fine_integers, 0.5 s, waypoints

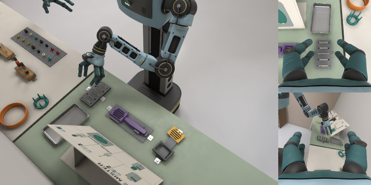R 340 -314 1146, 21 97 -15, 89 -12 43, 112, tips 19 -66 131, 19 66 131, -19 66 131, -19 -66 131. L 506 20 999, 65 -1 -76, -1 -100 0, 61, tips 19 39 131, 19 -38 131, -19 -38 131, -19 38 131. Base. Camera 891 668 1920, -42 -37 -83, -63 78 -3
34022,-31369,114552,-12508,-15967,-15656,11170,1857,-6585,13116,1857,6570,13121,-1857,6570,13121,-1857,-6569,13122,50596,2024,99909,29406,-129,10949,6098,1857,3892,13062,1857,-3826,13074,-1857,-3838,13074,-1857,3825,13076,0,0,0

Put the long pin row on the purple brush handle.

34035,-31371,114549,-12508,-15987,-15658,11170,1857,-6583,13117,1857,6567,13123,-1857,6567,13123,-1857,-6567,13123,50856,2481,91512,29468,-1,10953,6120,1857,3904,13063,1857,-3843,13077,-1857,-3843,13077,-1857,3841,13077,2,-10,-2
